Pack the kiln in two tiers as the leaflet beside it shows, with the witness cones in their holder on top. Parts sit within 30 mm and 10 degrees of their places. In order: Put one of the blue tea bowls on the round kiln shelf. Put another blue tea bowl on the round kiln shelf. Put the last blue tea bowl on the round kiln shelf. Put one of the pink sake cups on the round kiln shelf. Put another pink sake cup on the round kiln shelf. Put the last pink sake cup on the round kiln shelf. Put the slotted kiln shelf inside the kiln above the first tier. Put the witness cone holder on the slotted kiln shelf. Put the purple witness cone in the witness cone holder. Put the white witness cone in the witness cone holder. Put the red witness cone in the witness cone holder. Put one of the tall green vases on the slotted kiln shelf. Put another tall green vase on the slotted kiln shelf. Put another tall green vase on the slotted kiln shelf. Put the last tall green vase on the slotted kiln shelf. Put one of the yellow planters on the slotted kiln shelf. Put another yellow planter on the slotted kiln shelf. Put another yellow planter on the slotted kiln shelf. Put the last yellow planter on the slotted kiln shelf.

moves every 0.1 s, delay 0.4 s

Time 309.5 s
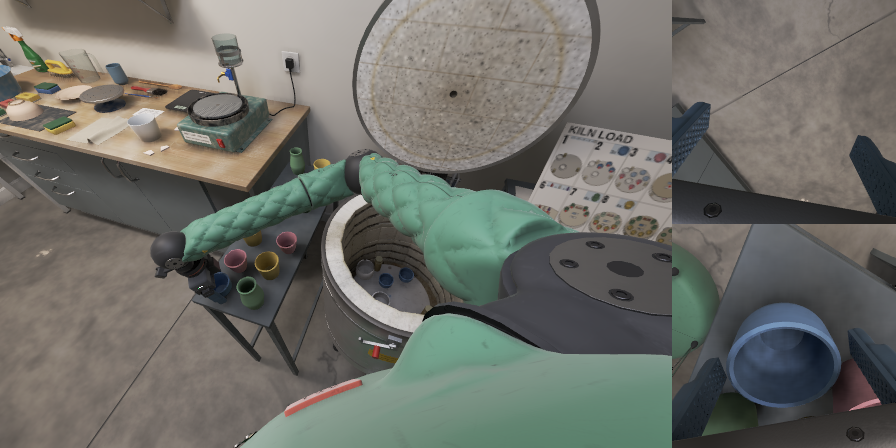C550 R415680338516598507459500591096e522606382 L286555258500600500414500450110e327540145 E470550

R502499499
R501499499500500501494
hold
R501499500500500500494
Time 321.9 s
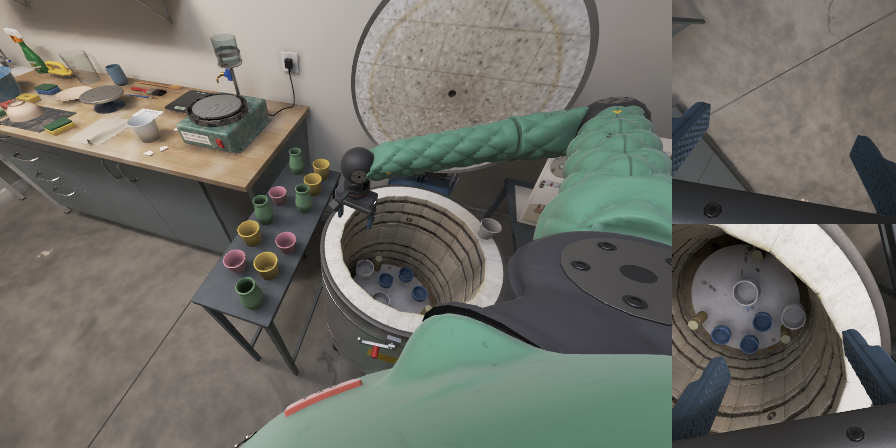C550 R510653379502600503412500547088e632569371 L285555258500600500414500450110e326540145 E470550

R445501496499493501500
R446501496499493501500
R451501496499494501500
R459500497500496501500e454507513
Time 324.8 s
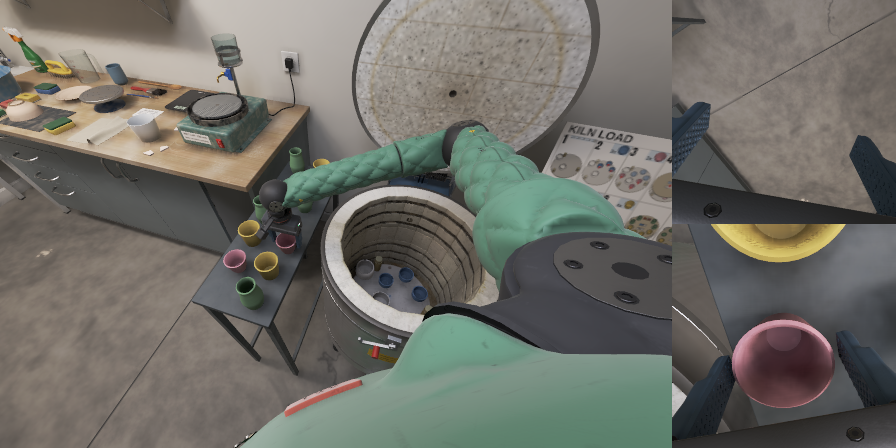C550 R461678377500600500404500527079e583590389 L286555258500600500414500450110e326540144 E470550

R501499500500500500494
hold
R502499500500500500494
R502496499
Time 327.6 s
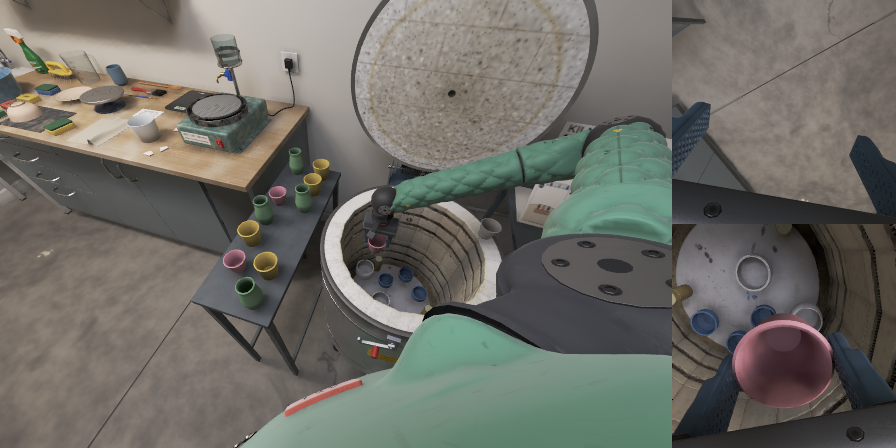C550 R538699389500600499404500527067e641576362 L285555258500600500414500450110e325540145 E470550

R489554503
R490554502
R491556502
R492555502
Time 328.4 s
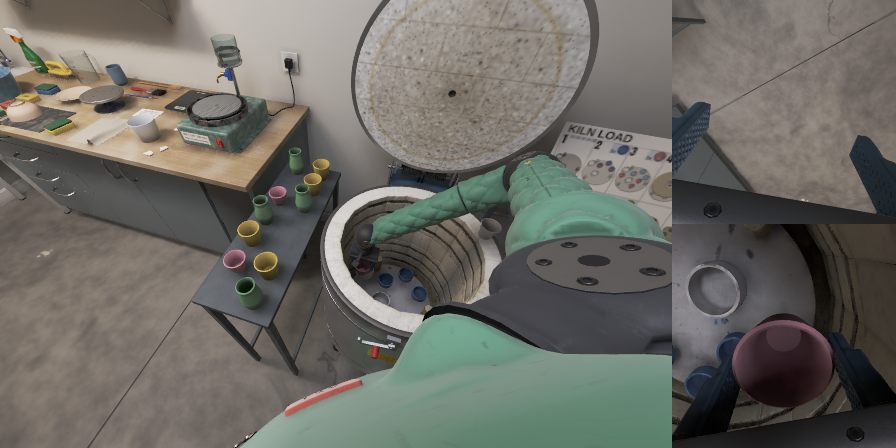C550 R529746391500600499404500527067e617603370 L285555258500600500414500450110e326540144 E470550

R500550500
R500545500
R501537500
R501528499
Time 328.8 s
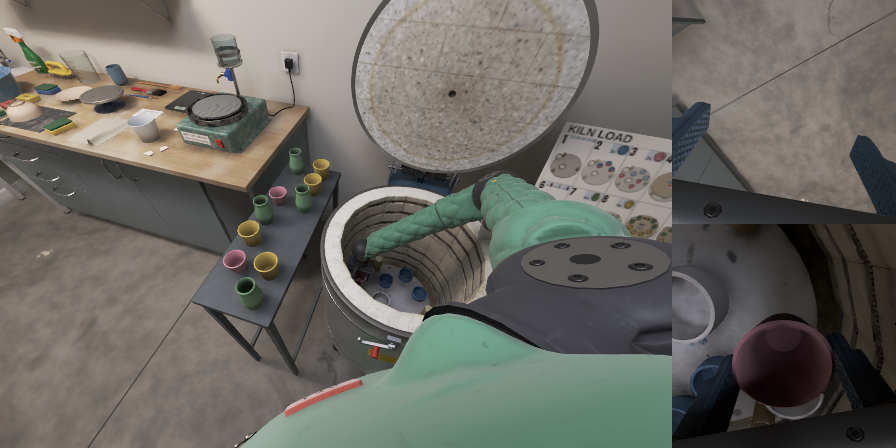C550 R527770391500600499404500527067e604617369 L285555258500600500414500450110e326540144 E470550

R501514500
R500504499
R501499500
hold
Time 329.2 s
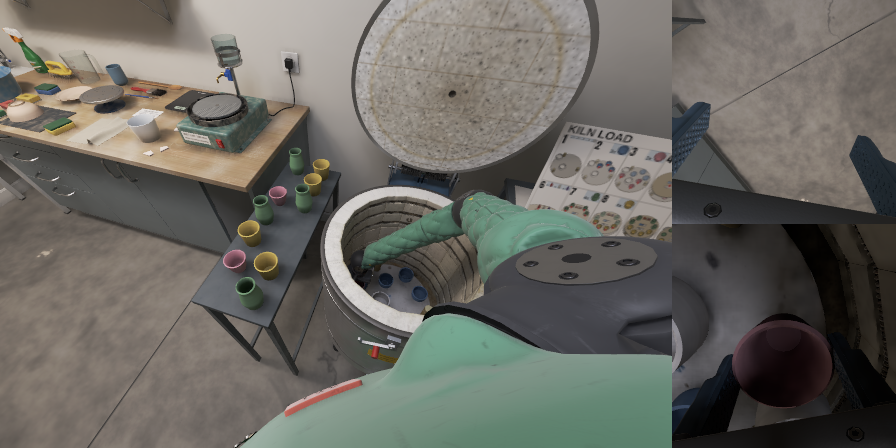C550 R528787391500600499404500527067e595628365 L285555258500600500414500450110e326540144 E470550

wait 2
R500508500
R500517500
R500519498
R501513500
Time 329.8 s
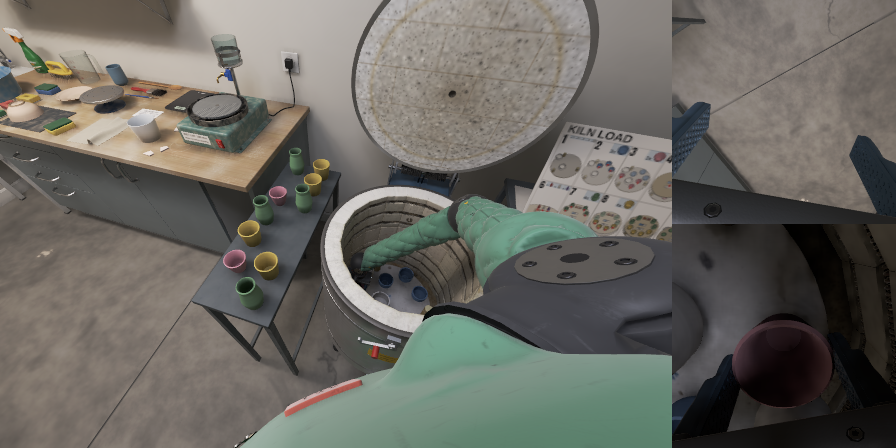C550 R527788391500600500404500527067e594629365 L285555258500600500414500450110e326540145 E470550

R501507500
hold
R501501499
hold
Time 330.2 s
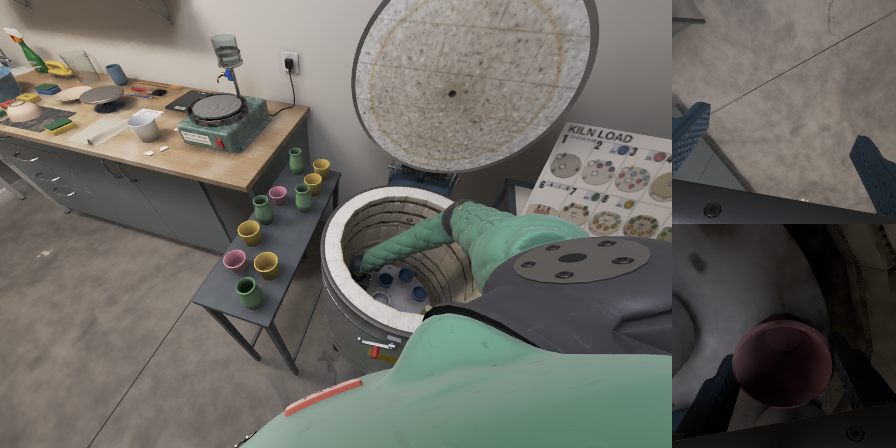C550 R527795391500600500404500527067e589634362 L285555258500600500414500450110e326540145 E470550

R501501499500500500516
hold
hold
hold
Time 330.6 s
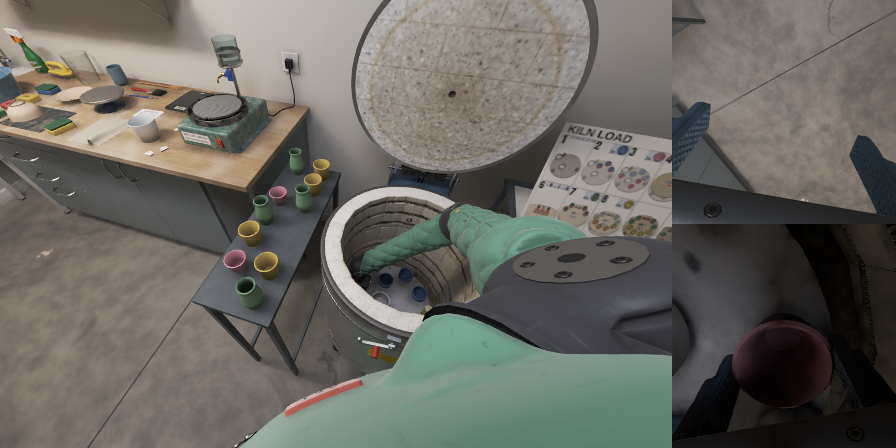C550 R527796392500600500404500527067e589634363 L285555258500600500414500450110e326540145 E470550

R501496499
R501483500
R501468500
R500455500e521471515
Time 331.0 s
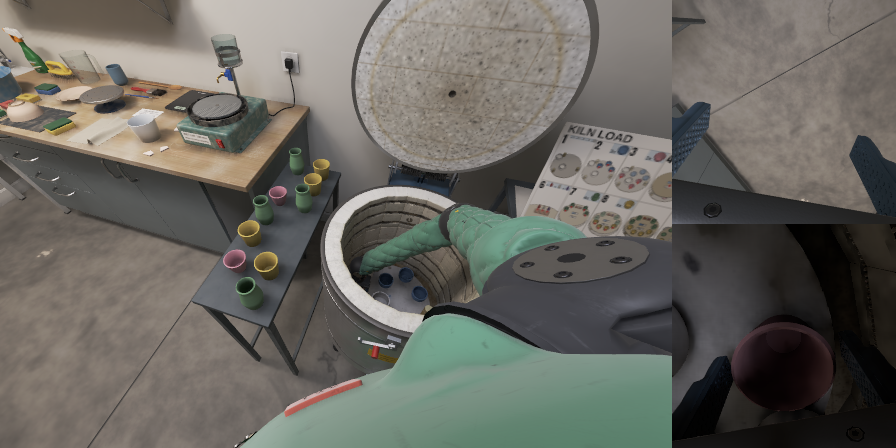C550 R527796391500600500404500527083e589635362 L285555258500600500414500450110e326540144 E470550

R500449499
R501444500
R502443499
R503442500
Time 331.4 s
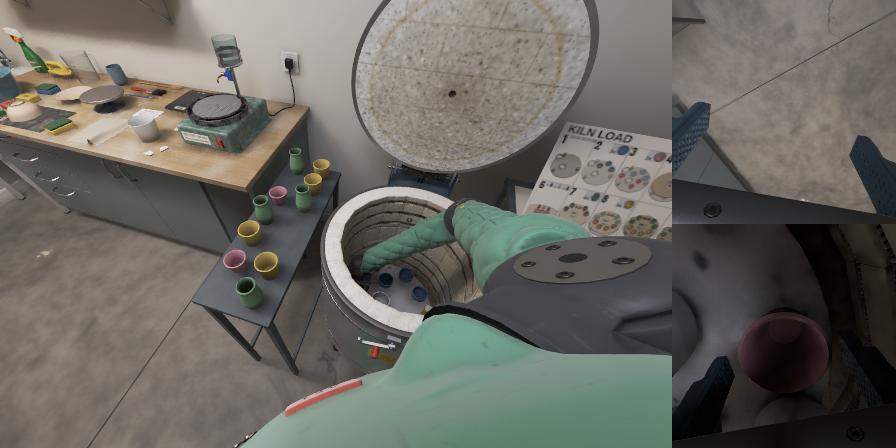C550 R528787391500600500404500527083e596627366 L285555258500600500414500450110e326540145 E470550

R504444499
R505443499
R506444498
R508444498e524467501
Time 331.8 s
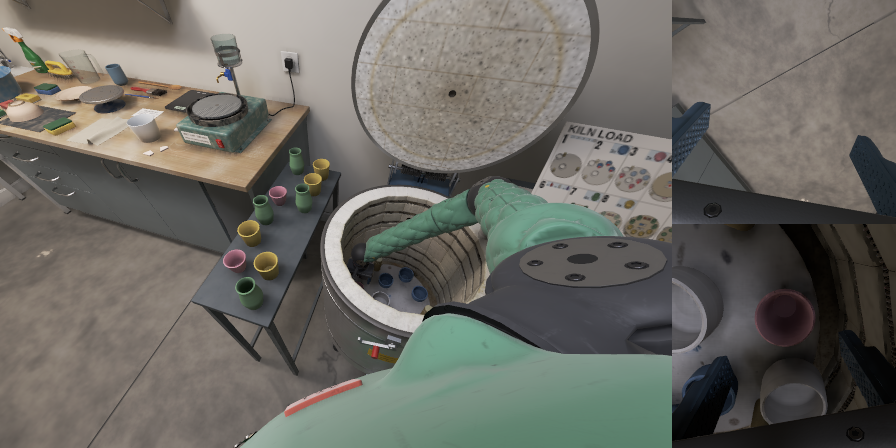C550 R528765391500600500404500527083e609612369 L285555258500600500414500450110e326540144 E470550

R509443499e523466500
R509445498
R510444498
R510444498
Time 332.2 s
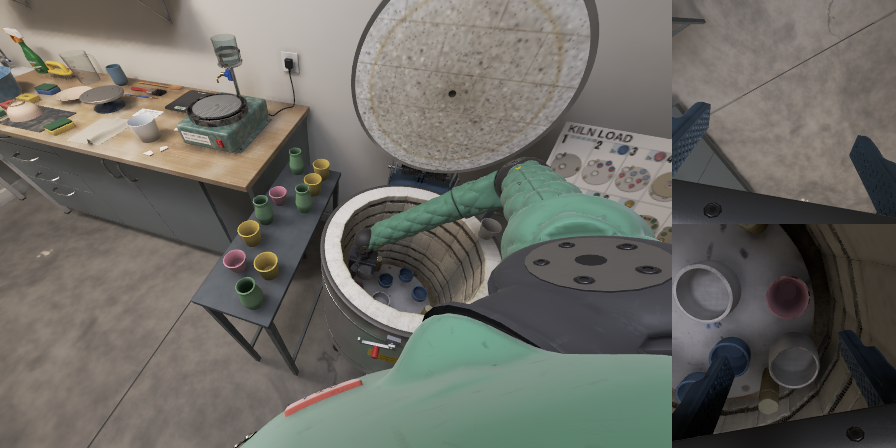C550 R530741391500600500404500527083e621598370 L285555258500600500414500450110e326540145 E470550

R510443498
R511444498
R511445498
R510445498
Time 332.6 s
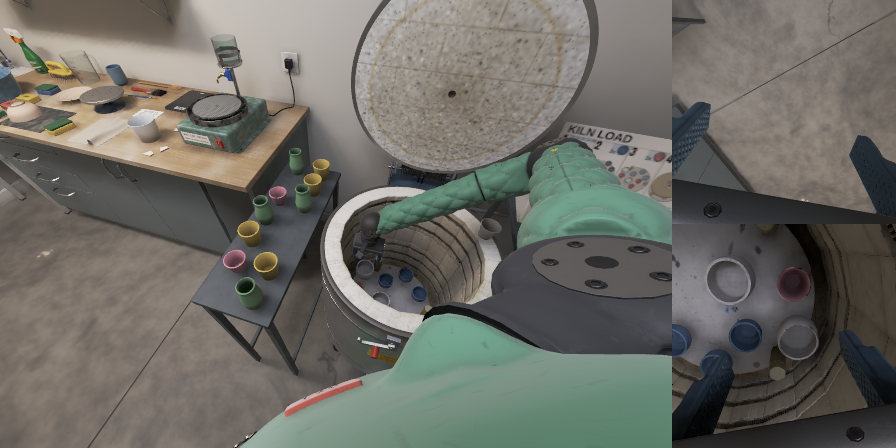C550 R533718390500600500404500527083e633585367 L285555258500600500414500450110e326540145 E470550

R509443499
R507444500e517475490
R505445501
R499445503
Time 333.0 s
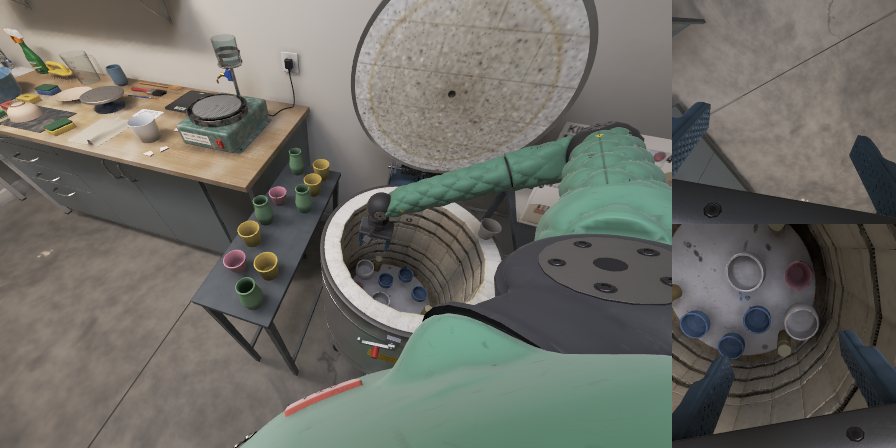C550 R537695389500600500404500527083e643573361 L285555258500600500414500450110e325540145 E470550

R493445506
R484449510
R476455514
R465463518
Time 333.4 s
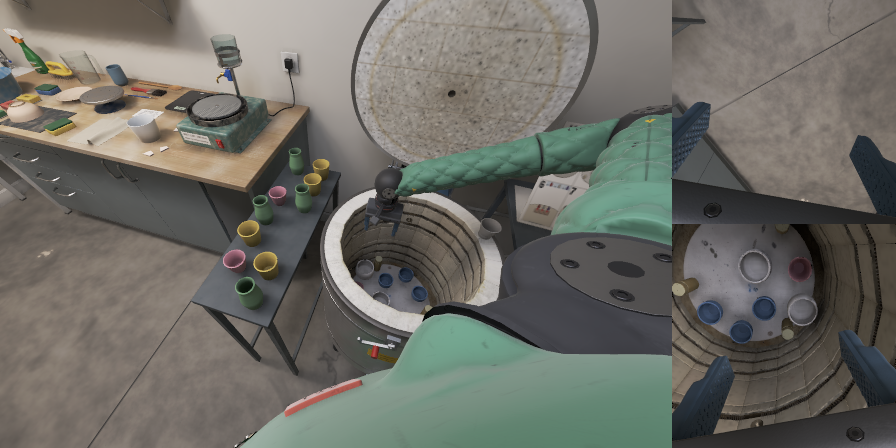C550 R539671390500600500404500527083e650564356 L285555258500600500414500450110e325540145 E470550

R458474520e465503533
R453483522
R452490522
R451498521
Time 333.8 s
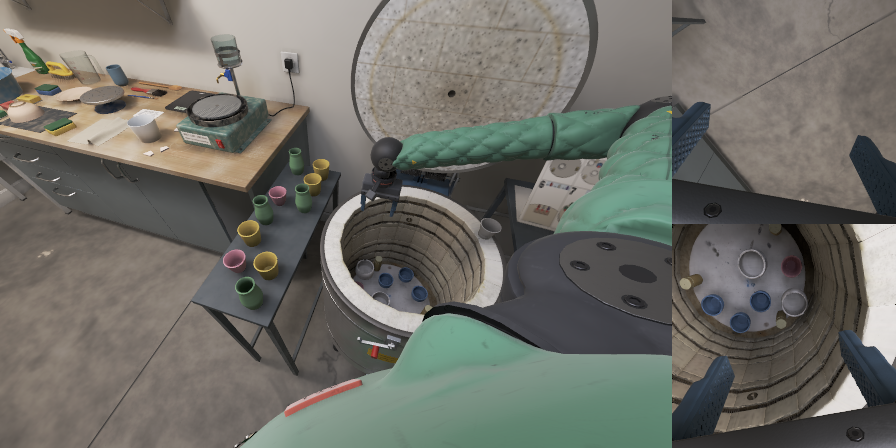C550 R531651395500600500404500527083e646562361 L285555258500600500414500450110e325540145 E470550

R450502522
R451505522
R450506522
R452507522e447510525
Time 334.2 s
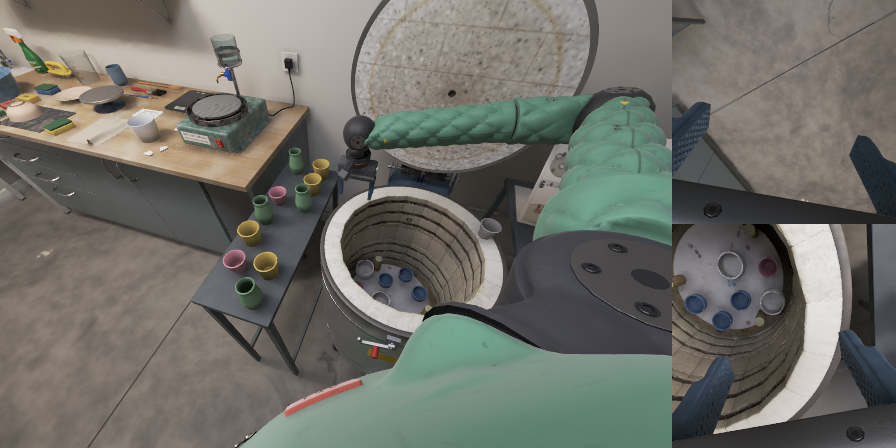C550 R511645403500600499404500527083e629565374 L285555258500600500414500450110e326540144 E470550

R450508523e445510523
R450507523e443509521
R451508521
R452507521
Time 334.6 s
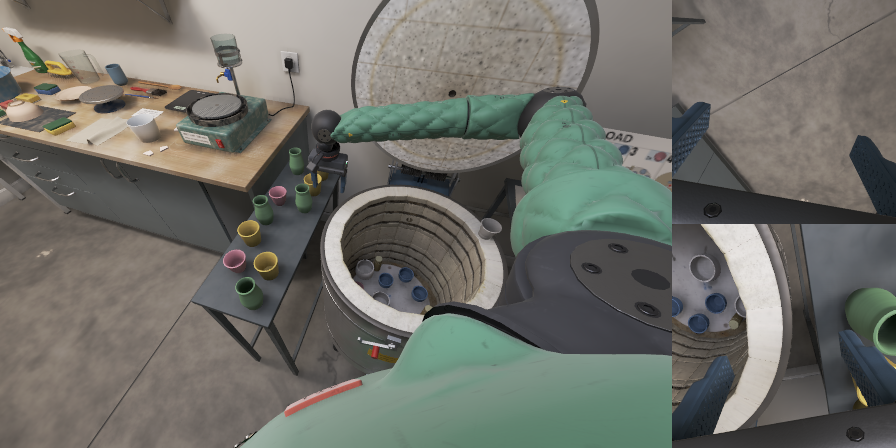C550 R490648413500600499404500527083e609570385 L285555258500600500414500450110e326540144 E470550

R453507521
R453507521
R458506519
R464505516
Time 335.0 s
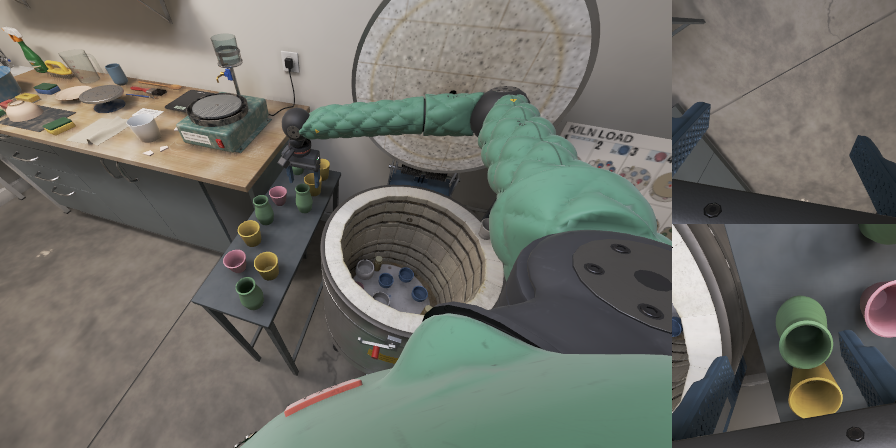C550 R469651422500600499404501527083e588573392 L285555257500600500414500450110e326541144 E470550

R473503513
R485501507
hold
R502499500
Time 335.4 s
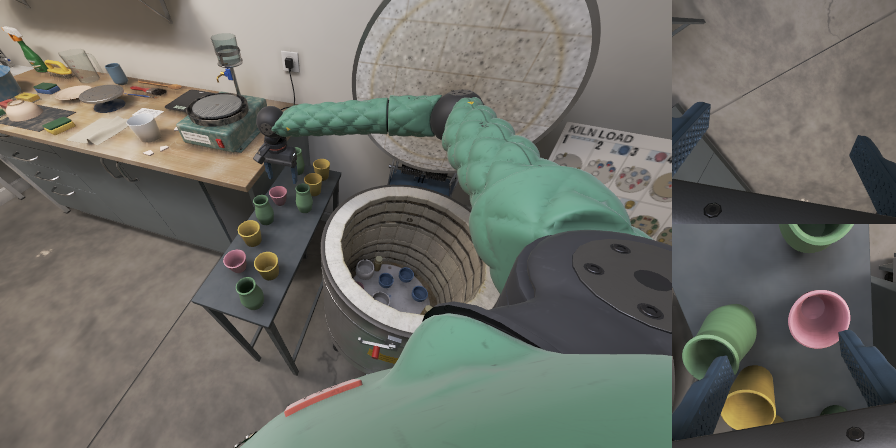C550 R450654430500600499404501527083e568576395 L286555257500600500414500450110e327541144 E470550

hold
R501502500500500500508
R504516500
R506531500
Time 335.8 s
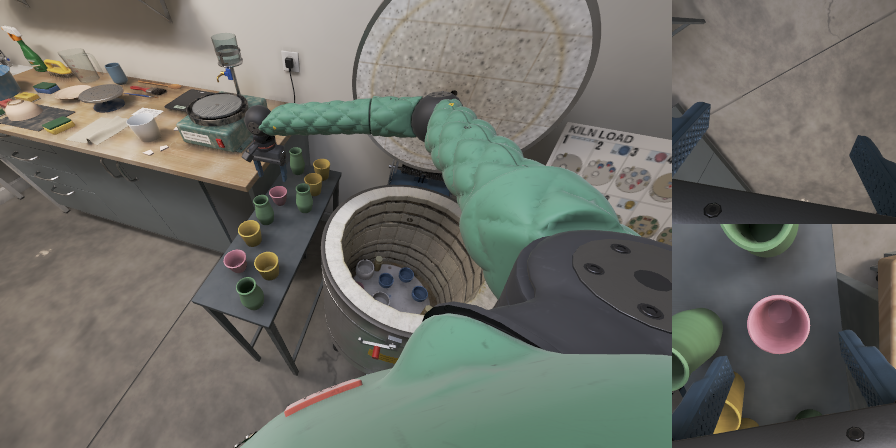C550 R444655433500600500404500527083e564577395 L286555257500600500414500450110e327541144 E470550

R506539500
R504538500
R503534499501500501500
R502524500
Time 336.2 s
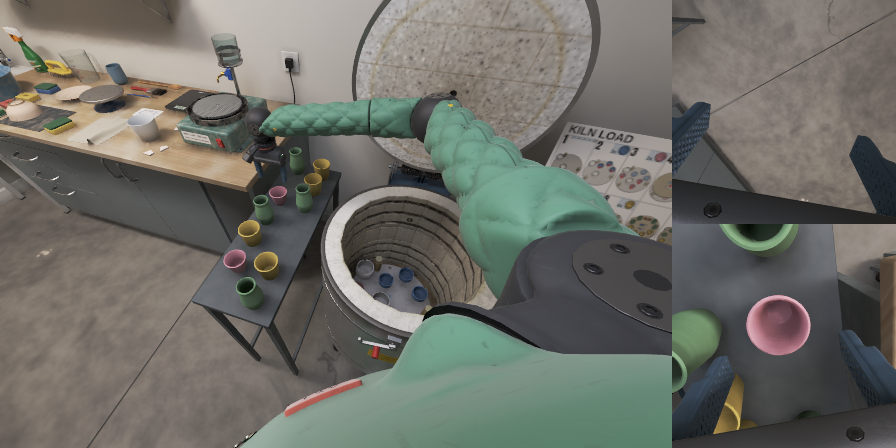C550 R445660433500600500404501527091e563580394 L286555257500600500414500450110e327541144 E470550

R501513499
R501504499
hold
hold
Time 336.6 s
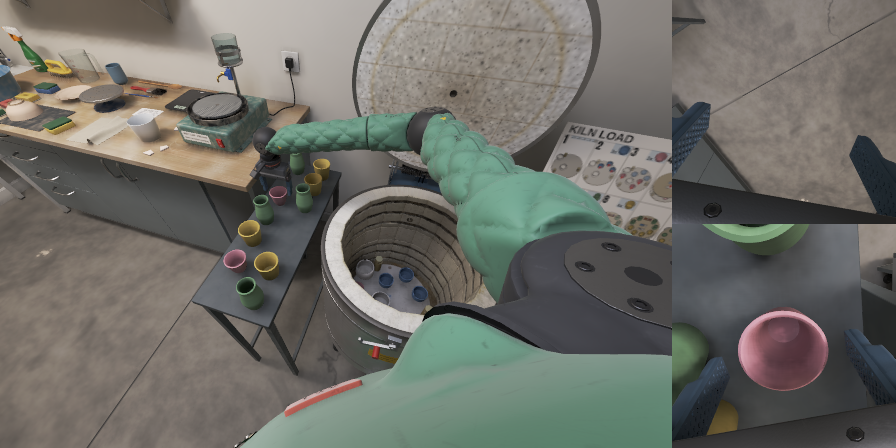C550 R446675433500600500404500527091e562586393 L286555257500600500414500450110e327541144 E470550

R501498500500500500494
hold
R501499500500500500494
hold
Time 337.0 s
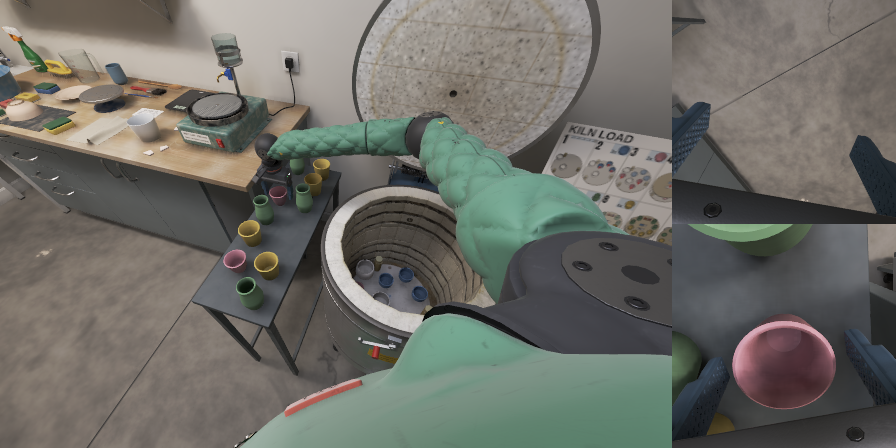C550 R446678433500600500404500527091e562587393 L286555257500600500414500450110e327541144 E470550

R501499499500500500494
R501498499
R501498499500500500494
hold
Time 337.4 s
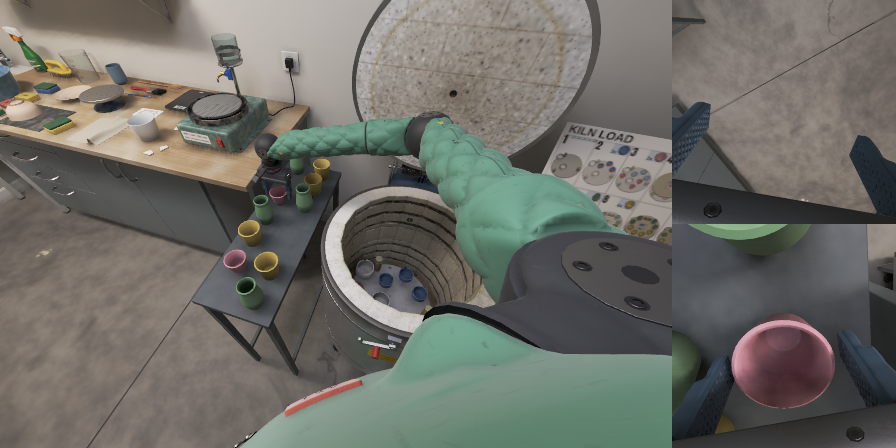C550 R446678433500600500404500527081e561587392 L286555257500600500414500450110e327541144 E470550

R501499500500500500494
hold
hold
hold
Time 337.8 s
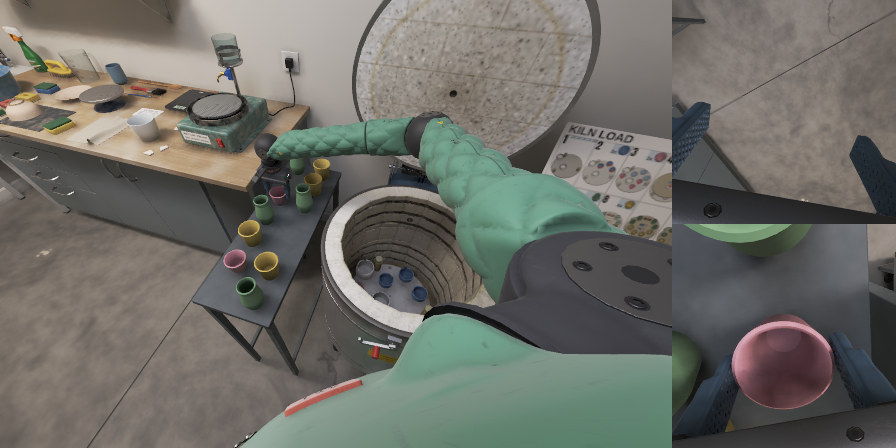C550 R446678433500600500404500527069e561587393 L286555257500600500414500450110e327541144 E470550

R502490500500500501494
R502475499
R502458500
R502448499
R505445497
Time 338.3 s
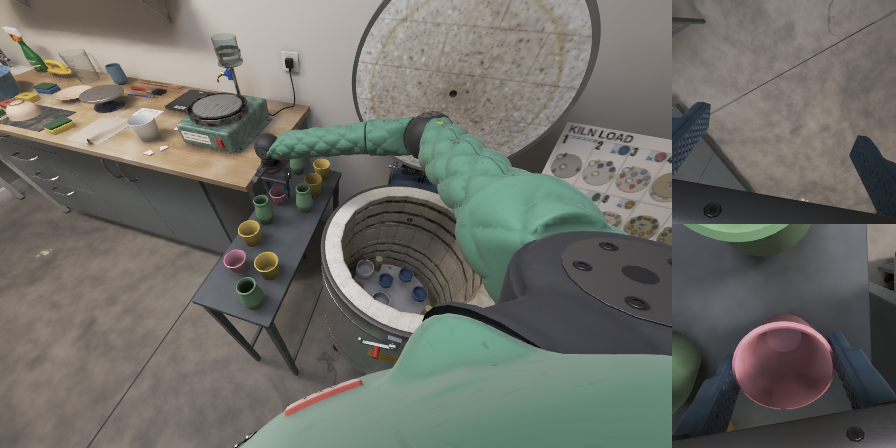C550 R446677433500600500404500527067e562587393 L286555257500600500414500450110e327541144 E470550

R511444495e508474505
R523451491
R536461485
R546475480
